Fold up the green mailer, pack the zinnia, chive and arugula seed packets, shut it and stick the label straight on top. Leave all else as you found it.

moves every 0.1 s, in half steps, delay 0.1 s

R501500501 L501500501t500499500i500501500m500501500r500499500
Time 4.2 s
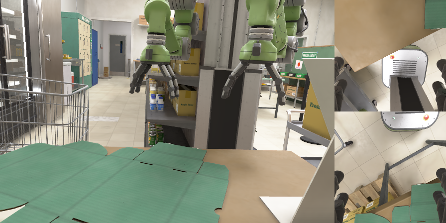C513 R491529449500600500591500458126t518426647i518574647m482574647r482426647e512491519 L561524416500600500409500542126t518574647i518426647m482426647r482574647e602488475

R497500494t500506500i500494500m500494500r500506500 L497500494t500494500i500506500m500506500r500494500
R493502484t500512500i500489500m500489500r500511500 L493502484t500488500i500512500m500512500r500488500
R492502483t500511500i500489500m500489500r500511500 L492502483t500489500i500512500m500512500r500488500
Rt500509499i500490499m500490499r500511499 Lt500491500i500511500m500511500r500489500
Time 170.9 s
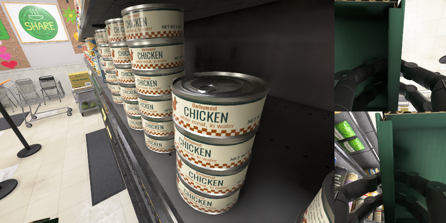C527 R407628294483582555404499472005t518489644i518509644m482510644r482490644e444628206 L350629276483582555404500470004t518511645i518491645m482491643r482511645e363626182

B515504500
B513503500
B511502500
B508502500
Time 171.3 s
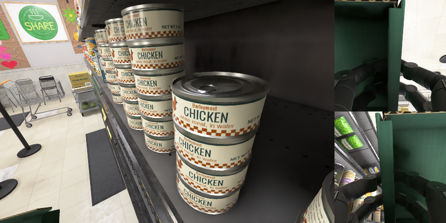C527 R404628300483582555404499472005t518489644i518509644m482510644r482490644e440628213 L347629282483582555404500470004t518511645i518491645m482491643r482511645e359626189

B505502500
hold
B501500500
B503500500
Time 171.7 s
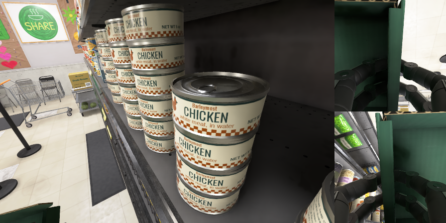C527 R403628302483582555404499472005t518489644i518509644m482510644r482490644e439628214 L346629284483582555404500470004t518511645i518491645m482491643r482511645e358626190

B505501500
B507503500
B510504500
B513504500
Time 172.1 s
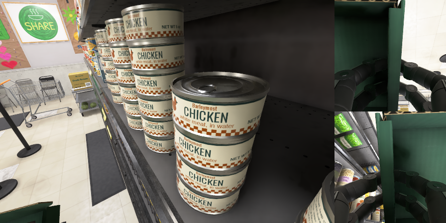C527 R402628303483582555404498472005t518489644i518509644m482510644r482490644e437628217 L345629286483582555404499470004t518511645i518491645m482491643r482511645e356626193

B515505500
B517506500
B520506500
B522507500
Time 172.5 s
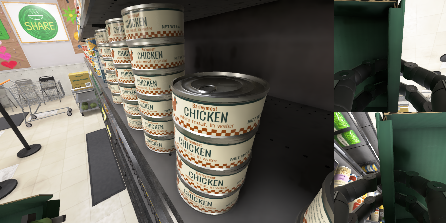C527 R398628309483582555404499472005t518489644i518509644m482510644r482490644e433628223 L340628292483582555404500470004t518511645i518491645m482491643r482511645e352626199

B524508500
B527509500
B529509501
B531510501
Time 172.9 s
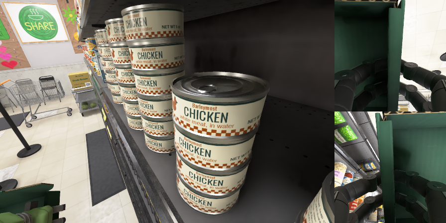C527 R392628317483582555404499472005t518489644i518509644m482510644r482490644e428628230 L335629299483582555404500470004t518511645i518491645m482491643r482511645e347626205

B533511500
B536512500
B538512500
B540513500
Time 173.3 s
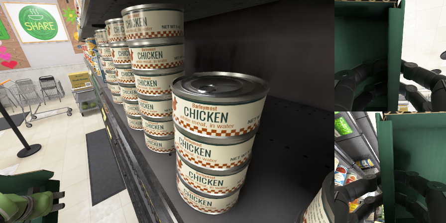C527 R382628330482582555404499472005t518489644i518509644m482510644r482490644e417628245 L325628313483582555405500470004t518511645i518491645m482491643r482511645e337626221

B542514500
B544515501
B545515501
Rt501510495i499488494m499484492r499513494 B547515500
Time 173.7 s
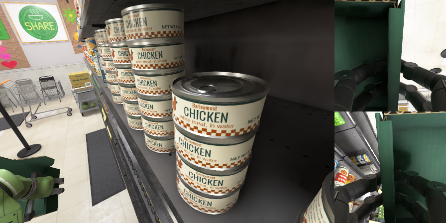C527 R371628346482582555404499471005t518489644i518509644m482510644r482490644e406628261 L314629328483582555405500470004t518511645i518491645m482491643r482511645e325626236

B549516500
B551516500
B552517501
B554517501
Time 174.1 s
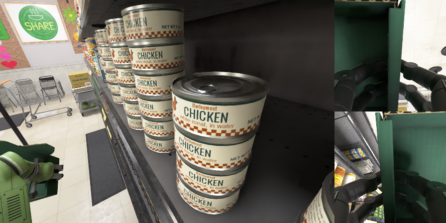C527 R359628363482582555404499471005t518489644i518509644m482510644r482490644e393628279 L302629346483582555405500470004t518512645i518491645m482491643r482511645e313626254

B555518501
B556518500
B558519500
B559519500
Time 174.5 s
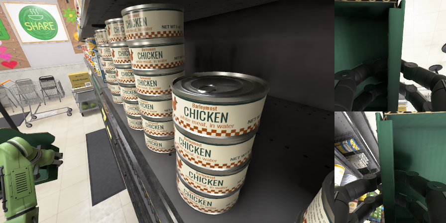C527 R346628381482582555404499471005t518489644i518509644m482510644r482490644e383628294 L289629363483582555405500470004t518512645i518491645m482491643r482511645e302626269

B560520501
B561520501
B562520501
B562520500
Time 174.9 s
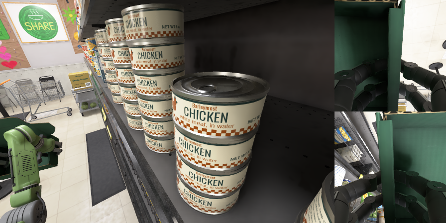C527 R331628402482582555404499471005t518489644i518509644m482510644r482490644e367628315 L274629384482582554405500470004t518512645i518491645m482491643r482511645e287626290

B563521500
B564521500
B564521501
B564521501
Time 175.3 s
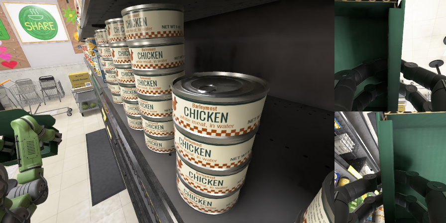C527 R312628428482582555404499471005t518489644i518509644m482510644r482490644e347628344 L255628410482582555405500470004t518512645i518491645m482491643r482511645e266626319

B564521501
B565521500
B565521500
B565522500
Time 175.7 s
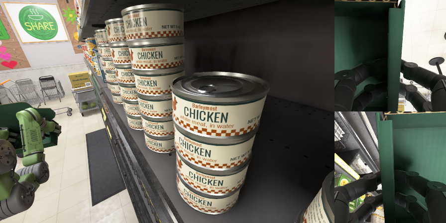C527 R297628448482582555404499471005t518489644i518509644m482510644r482490644e334628361 L241629430482582554405500470004t518512645i518491645m482491643r482511645e254626336

B565522501
B565521501
B565521501
B564521500
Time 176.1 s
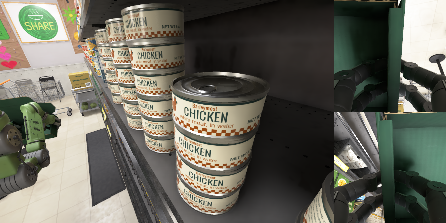C527 R278628474482582555404499471005t518489644i518509644m482510644r482490644e313628390 L221629456482582554405500469004t518512645i518491645m482491643r482511645e233626365

B563521500
B562520501
B562520501
B561520501
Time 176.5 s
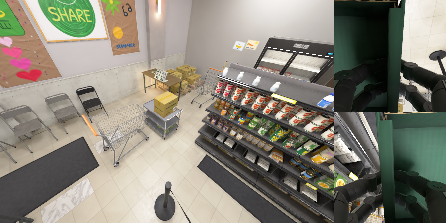C540 R956794243468582548416499445005t518489644i518509644m482510644r482490644e999793170 L906794210468582547417500444004t518512645i518491645m482491643r482511645e945791123

B560520500
B560520500
B559519500
B557518501
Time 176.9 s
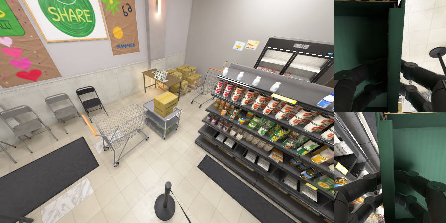C540 R935794259468582548416499445005t518489644i518509644m482510644r482490644e994793186 L885794226468582547417500444004t518512645i518491645m482491643r482511645e924791140

B556518501
B555518501
B553517500
B551517500
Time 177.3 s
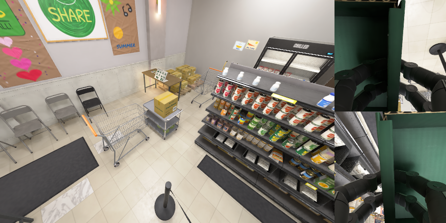C540 R912794277467582548417499445005t518489644i518509644m482510644r482490644e970793205 L863794243468582547417500444004t518512645i518491645m482491643r482511645e900791159

B550516500
B549516501
B547515501
B544515500
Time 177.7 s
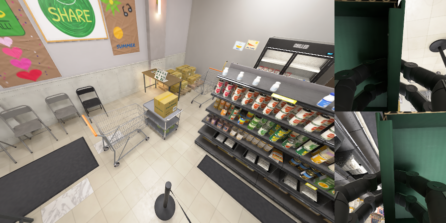C540 R897794288467582548417499445005t518489644i518509644m482510644r482490644e957793216 L847794255468582547417500444004t518512645i518491645m482491643r482511645e887791169

B543514500
B541514500
B539513501
B537512500
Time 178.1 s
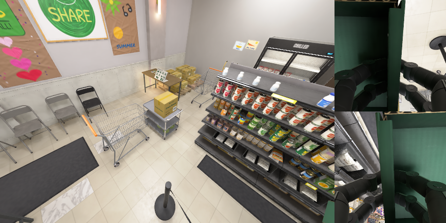C540 R882794300467582548417499445005t518489644i518509644m482510644r482490644e942793227 L832794267468582547417500444004t518512645i518491645m482491643r482511645e872791180

B535511500
B533511500
B530510501
B528509500
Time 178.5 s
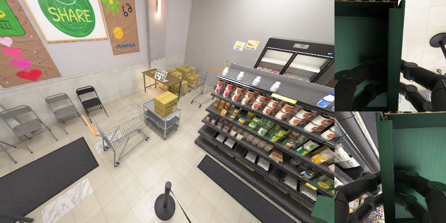C540 R869794310467582547417499445005t518489644i518509644m482510644r482490644e929793237 L820794276468582547417500444004t518512645i518491645m482491643r482511645e859791190

B526508500
B524508500
B521507501
B518506500
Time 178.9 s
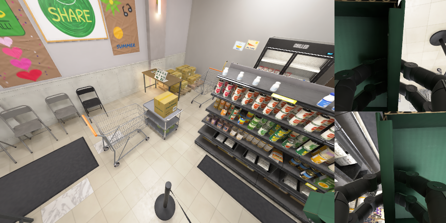C540 R860794317467582547417499445005t518489644i518509644m482510644r482490644e920793244 L811794283468582547417500444004t518512645i518491645m482491643r482511645e850791197

B516505500
B514504500
B511504500
B509503500
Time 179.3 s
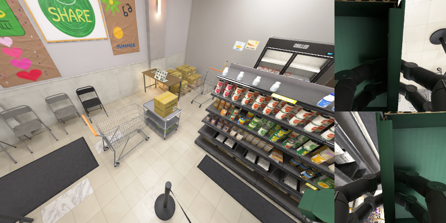C540 R854794321467582547417499445005t518489644i518509644m482510644r482490644e913793249 L804794288467582547417500444004t518512645i518491645m482491643r482511645e844791202

B506502500
B504501500
hold
B502500501
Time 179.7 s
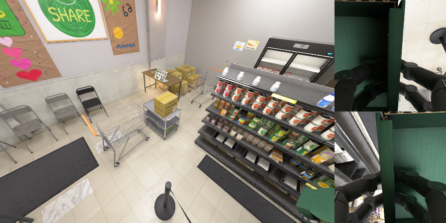C540 R852794323467582547417499445005t518489644i518509644m482510644r482490644e912793250 L802794290468582547417500444004t518512645i518491645m482491643r482511645e842791203

B503500502
B506499502
B509499503
B512499504
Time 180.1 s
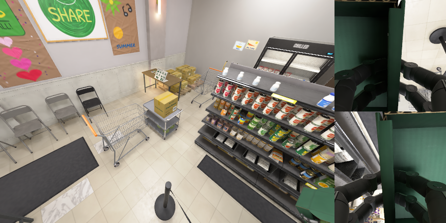C540 R850793324467582547417499444005t518489644i518509644m482510644r482490644e910793252 L801794290467582547418500443004t518512645i518491645m482491643r482511645e841791205

B515499505
B517499506
B519498507
B521498508
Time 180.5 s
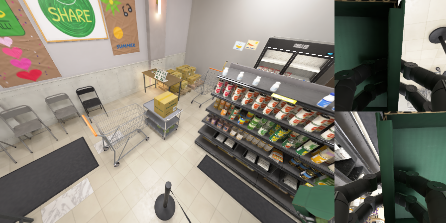C540 R845794329466582547418499443005t518489644i518509644m482510644r482490644e906793258 L796794294466582546419500442004t518512645i518491645m482491643r482511645e837791210

B523498509
B526498510
B529498510
B531498511
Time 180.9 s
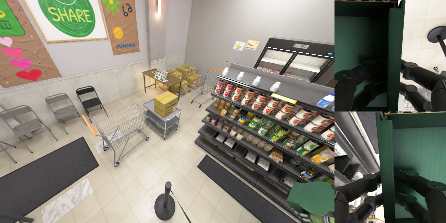C540 R836793336465582546419499441005t518489644i518509644m482510644r482490644e898793268 L788794300465582546420500440004t518512645i518491645m482491643r482511645e831791217

B533497512
B535497513
B537497513
B539497514
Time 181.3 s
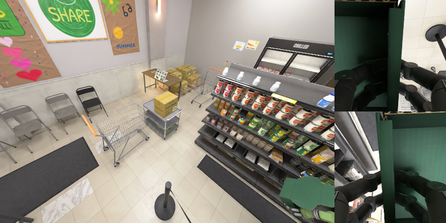C540 R825794344464582545421499438005t518489644i518509644m482510644r482490644e891793277 L778794307464582544422500437004t518512645i518491645m482491643r482511645e825791224

B541497515
B543497516
B545497517
B547496517
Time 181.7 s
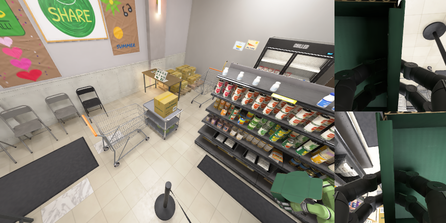C540 R807794357461582543424499435005t518489644i518509644m482510644r482490644e874793294 L763794317462582543425500434004t518512645i518491645m482491643r482511645e811791239

B549496518
B550496518
B552497519
B553496519
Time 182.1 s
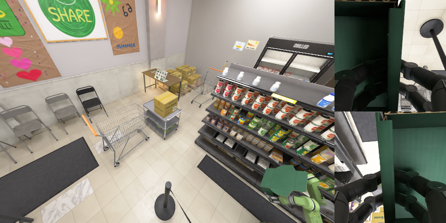C540 R790794368460582541427499431005t518489644i518509644m482510644r482490644e862793307 L747794326460582541428500430004t518512645i518491645m482491643r482511645e801791248

B555496520
B556496521
B558496521
B558496521
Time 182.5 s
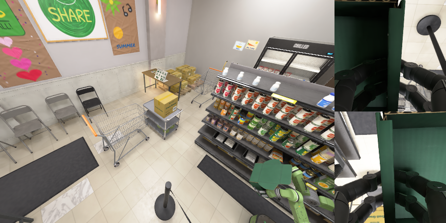C540 R768794380457582539432499427005t518489644i518509644m482510644r482490644e843793323 L728794336457582538433500426004t518512645i518491645m482491643r482511645e786791262

B559496521
B560496522
B562496523
B563496523
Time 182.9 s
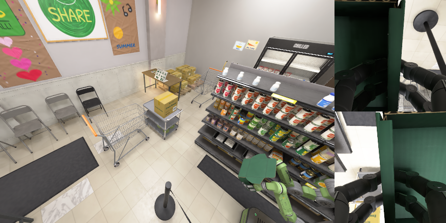C540 R740794394455582536437499422005t518489644i518509644m482510644r482490644e816793345 L703794348455582535438500422004t518512645i518491645m482491643r482511645e763791279

B563496523
B563495523
B564495523
B565495523
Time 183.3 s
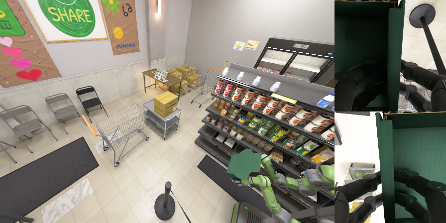C540 R715794404453582533442499419005t518489644i518509644m482510644r482490644e797793357 L681794355453582533443500418004t518512645i518491645m482491643r482511645e749791288

B565496524
B565496524
B565496524
B565496524
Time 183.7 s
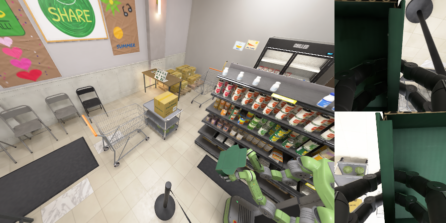C540 R687794414450582529447499415005t518489644i518509644m482510644r482490644e771793373 L656794363451582529448500414004t518512645i518491645m482491643r482511645e727791301

B565496524
B565495523
B565495523
B564495524
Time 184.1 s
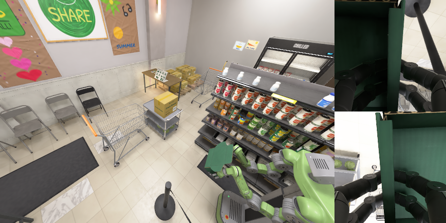C540 R657794421449582526453499412005t518489644i518509644m482510644r482490644e744793386 L629794368449582526454500411004t518512645i518491645m482491643r482511645e705791311

B564496524
B563496523
B563496522
B561496522
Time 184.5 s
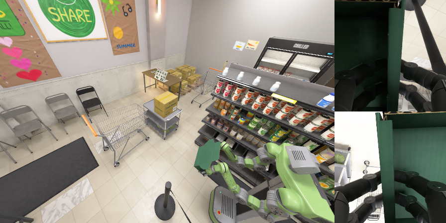C540 R623794427447582522460499408005t518489644i518509644m482510644r482490644e710793400 L600794372447582522461500408004t518512645i518491645m482491643r482511645e678791323

B561496522
B560496522
B559495522
B558496521
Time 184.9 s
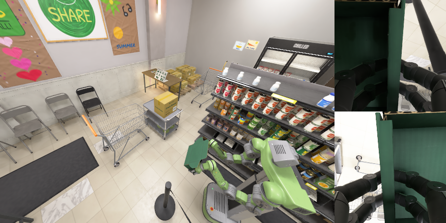C540 R599794430446582519465499406005t518489644i518509644m482510644r482490644e690793407 L578794374446582519467500406004t518512645i518491645m482491643r482511645e661791328

B557496521
B555496520
B553496520
B552496519
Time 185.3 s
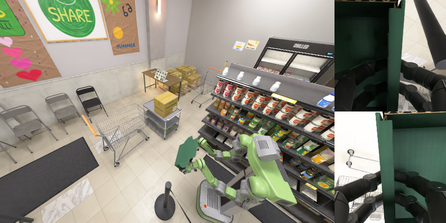C540 R568794432444582515472499404005t518489644i518509644m482510644r482490644e658793416 L552794374445582515473500404004t518512645i518491645m482491643r482511645e636791334

B551496518
B550496518
B548497518
B546497517
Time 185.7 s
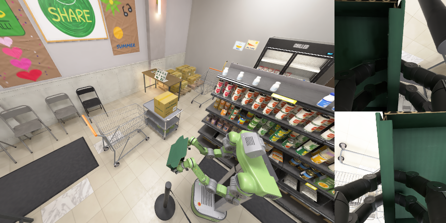C540 R548794432444582512477499403005t518489644i518509644m482510644r482490644e641793419 L534794374444582512478500403004t518512645i518491645m482491643r482511645e622791337

B544497516
B542497515
B540497514
B537497514
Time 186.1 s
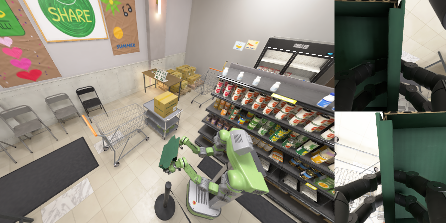C540 R524794430443582509482499402005t518489644i518509644m482510644r482490644e616793423 L514794371444582509483500401004t518512645i518491645m482491643r482511645e602791340

B535497513
B534497512
B532497511
B529498511
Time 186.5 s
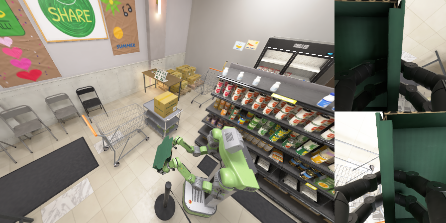C540 R508794429443582507485499401005t518489644i518509644m482510644r482490644e600793425 L500794370443582507487500401004t518512645i518491645m482491643r482511645e589791341

B527498510
B525498509
B522498508
B520499508
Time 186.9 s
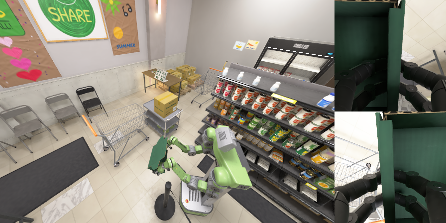C540 R495794427443582506488499401005t518489644i518509644m482510644r482490644e588793426 L489794367443582506489500401004t518512645i518491645m482491643r482511645e579791342

B518499507
B515499505
B512499504
B510499504
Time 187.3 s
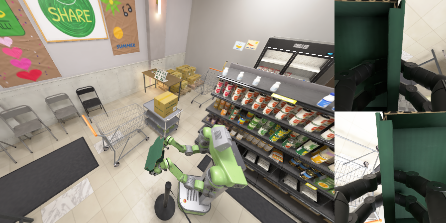C540 R487794425443582505490499401005t518489644i518509644m482510644r482490644e581793426 L482794366443582505491500400004t518512645i518491645m482491643r482511645e573791342

B508499503
B505499502
hold
hold
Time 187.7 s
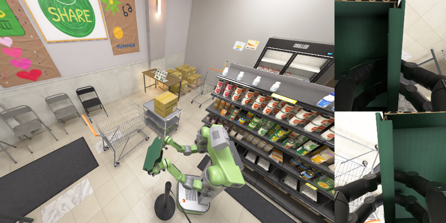C540 R484794425443582504491499400005t518489644i518509644m482510644r482490644e579793426 L479794365443582504492500400004t518512645i518491645m482491643r482511645e571791342

hold
B500499500
B501497502
B503492505
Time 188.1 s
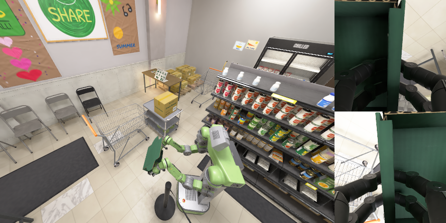C540 R485793425442582504491499400005t518489644i518509644m482510644r482490644e578793427 L480794365443582504492500400004t518512645i518491645m482491643r482511645e571791343

B505486508
B507480511
B509475513
B511470516
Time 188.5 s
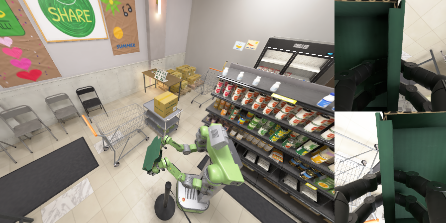C540 R481794427442582503493499400005t518489644i518509644m482510644r482490644e575793433 L478794368443582503495500400004t518512645i518491645m482491643r482511645e570791349

B513465519
B515461522
B516457524
B517452526
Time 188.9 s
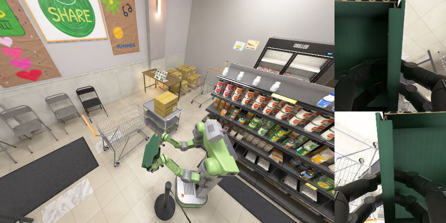C540 R474794434442582500499499400005t518489644i518509644m482510644r482490644e567793446 L474794375443582500500500400004t518512645i518491645m482491643r482511645e567791361

B519448529
B521445531
B522442532
B523438534
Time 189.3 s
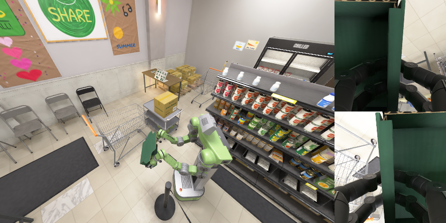C540 R463793444443582495508499400005t518489644i518509644m482510644r482490644e554793463 L469794384443582495509500400004t518512645i518491645m482491643r482511645e562791379

B525436535
B526434537
B526432538
B526431538
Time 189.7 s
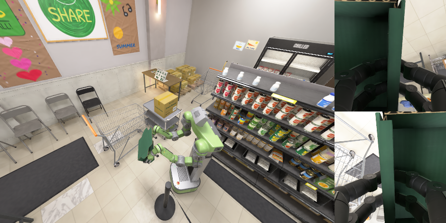C540 R451794453443582489517499401005t518489644i518509644m482510644r482490644e541793478 L461794394444582490518500402004t518512645i518491645m482491643r482511645e556791395

B527430538
B527430539
B527429540
B527430539
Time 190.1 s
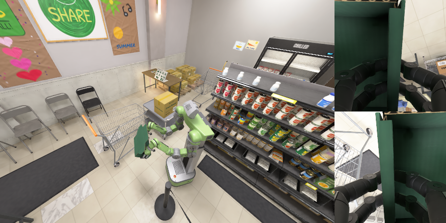C540 R434794462445582483528499404005t518489644i518509644m482510644r482490644e521793497 L451794405445582483529500404004t518512645i518491645m482491643r482511645e545791417

B527430539
B526432538
B526433537
B525435536
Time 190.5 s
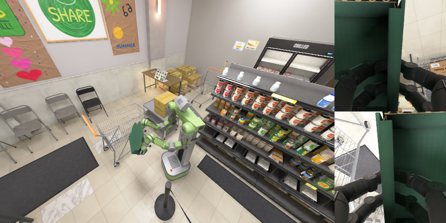C540 R414794470448582476540499408005t518489644i518509644m482510644r482490644e493793518 L438794416448582476541500409004t518512645i518491645m482491643r482511645e528791441

Rt499509496i501488494m501484492r501514494 B524437535
Ri501488495m501484492r501514494 B523440533
Ri501488495m501484492r501514494 B522443531
Ri501488494m501484492r501513494 B520447530
